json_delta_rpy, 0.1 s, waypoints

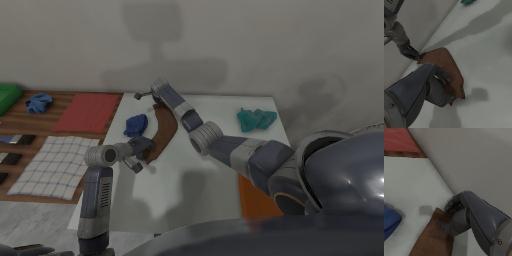R 701 -1 819, 2 1 -100, 99 13 2, 31, tips 15 21 124, 21 67 125, 4 67 125, -13 67 121, -27 69 110. L 406 98 817, 1 -1 -100, -69 72 -2, 31, tips 15 -23 124, 21 -70 125, 4 -70 125, -13 -68 121, -28 -69 109. Base. Head -17 57. Camera 99 -20 1432, 52 -16 -84, -29 -96 0

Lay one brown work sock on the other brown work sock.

{"right": {"position": {"x": 1.9, "y": -0.6, "z": -2.0}, "rotation": {"roll": 0.0, "pitch": 0.3, "yaw": 0.0}, "grip": 0.43, "thumb": {"thumb_x": 1.0, "thumb_y": -7.0, "thumb_z": 0.0}, "index": {"index_x": 0.0, "index_y": 4.0, "index_z": 0.0}, "middle": {"middle_x": 0.0, "middle_y": 4.0, "middle_z": 0.0}, "ring": {"ring_x": 0.0, "ring_y": 4.0, "ring_z": 0.0}, "little": {"little_x": 0.0, "little_y": 4.0, "little_z": 0.0}}, "left": {"position": {"x": -1.3, "y": 2.5, "z": -2.0}, "rotation": {"roll": -0.1, "pitch": -0.3, "yaw": 0.3}, "grip": 0.45, "thumb": {"thumb_x": 0.0, "thumb_y": 7.0, "thumb_z": -1.0}, "index": {"index_x": 1.0, "index_y": -7.0, "index_z": 0.0}, "middle": {"middle_x": 0.0, "middle_y": -7.0, "middle_z": 0.0}, "ring": {"ring_x": 0.0, "ring_y": -4.0, "ring_z": 0.0}, "little": {"little_x": 0.0, "little_y": -4.0, "little_z": 0.0}}, "base": {"forward": 0.0, "left": -0.1, "turn_left": 0.0}}
